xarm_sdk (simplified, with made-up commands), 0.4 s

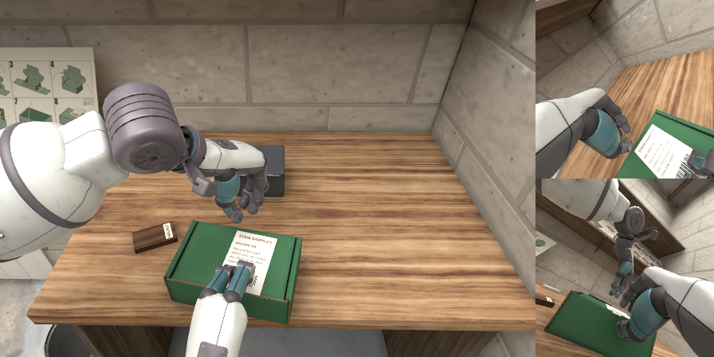R 504 -37 900, 85 6 -53, 53 -5 85, 27, tips 21 34 153, 30 82 154, 6 81 154. L 639 -13 945, 5 -3 -100, -89 45 -5, 10, tips 21 -42 154, 30 -72 154, 6 -72 154. Base. Camera 236 -166 1379, 73 20 -65, 25 -97 -1
right.set_servo_cartesian([504.2, -37.5, 899.9, 122.0, -4.5, 91.4])
right.set_gripper_position(194)
right.move_thumb(21.0, 34.0, 153.3)
right.move_index(30.2, 81.5, 154.4)
right.move_middle(6.2, 81.5, 154.0)
left.set_servo_cartesian([638.8, -12.7, 944.9, -176.9, -0.3, -116.9])
left.set_gripper_position(72)
left.move_thumb(20.9, -41.8, 154.0)
left.move_index(29.6, -72.1, 154.4)
left.move_middle(6.0, -72.3, 154.4)
base.move(0.0, 0.0, 0.0)

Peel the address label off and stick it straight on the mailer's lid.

right.set_servo_cartesian([532.3, -36.2, 899.3, 122.2, -4.5, 91.4])
right.move_thumb(21.2, 33.6, 153.3)
right.move_index(30.2, 81.6, 154.4)
right.move_middle(6.3, 81.6, 154.0)
left.set_servo_cartesian([650.1, -5.9, 949.1, -177.0, 0.2, -113.1])
left.set_gripper_position(67)
left.move_thumb(20.9, -42.2, 154.0)
left.move_index(29.6, -72.5, 154.4)
left.move_middle(6.0, -72.7, 154.4)
base.move(-0.1, 0.0, 0.0)
